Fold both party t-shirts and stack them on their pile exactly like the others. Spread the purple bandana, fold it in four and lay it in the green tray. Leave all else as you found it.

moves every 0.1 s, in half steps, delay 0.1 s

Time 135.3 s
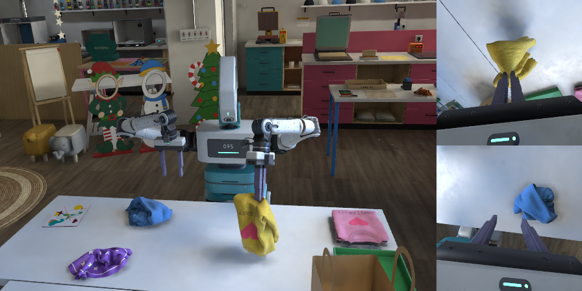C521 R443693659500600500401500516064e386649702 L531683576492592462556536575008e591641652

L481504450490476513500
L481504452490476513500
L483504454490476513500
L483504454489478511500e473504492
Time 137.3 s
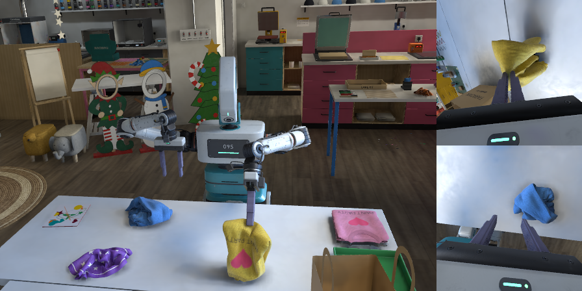C521 R443693659500600500401500516064e386650702 L522694551491581442513559580008e579648645

hold
hold
L501504506500498500500
L502510514499498502500
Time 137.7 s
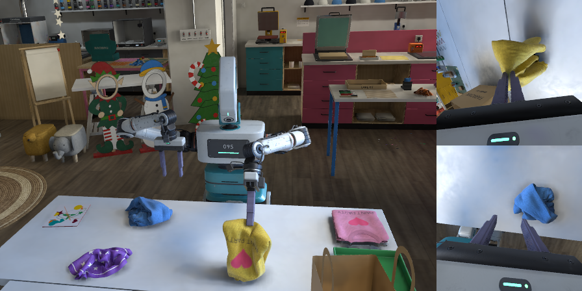C521 R443693659500600500401500516064e386650702 L522694551491581442513559580008e579648645

L504516521497500500500
L505520527496500502500
L505524532494500501500e536492513
L507528536494500501500e535490514
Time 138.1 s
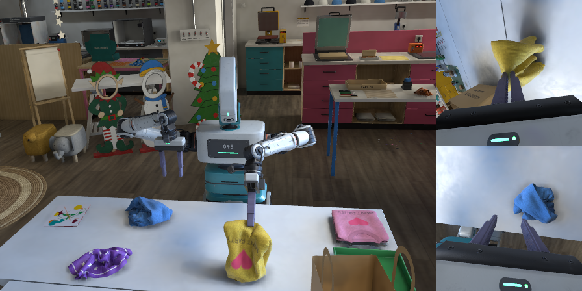C521 R443693659501600500401501516064e386650702 L523698556491579439512561578007e585648646

R500500500 L506528538
L504530536497500500500
L504530536494500501500
L504528536494500501500
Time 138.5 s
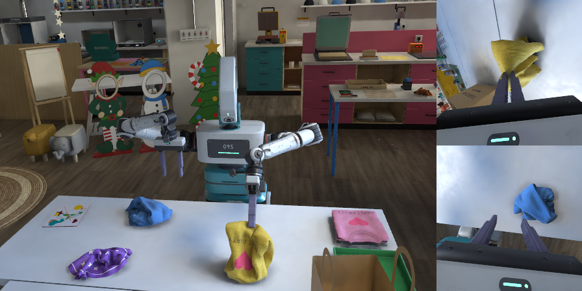C521 R443693659501600500401501516064e386650702 L524704565491577436512564576007e592647649

L504528536496500502500
L506530535494500501500
L506530535494500501500
L506530535494500501500
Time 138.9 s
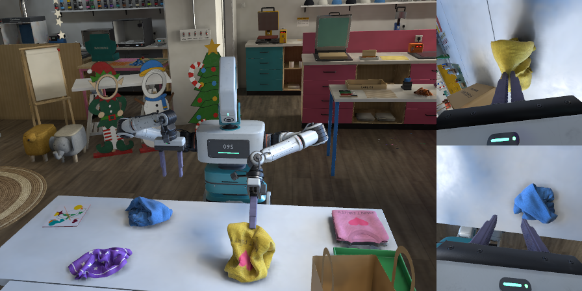C521 R443693659501600500401501516064e386650702 L526711573490573433512568572007e598648651

L506532535494500501500
L506532535494500501500e515504504
L506530535494500501500e512504504
L506530535494500501500
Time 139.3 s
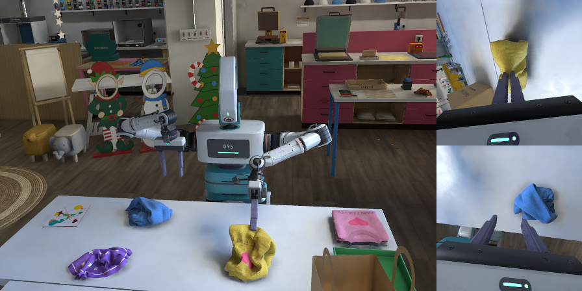C521 R443693659501600500401501516064e386649702 L527717580489570429511572569007e602649652

L507532533494500501500
L505530532493500499500
L504532534493500499500
L504532534493500502500
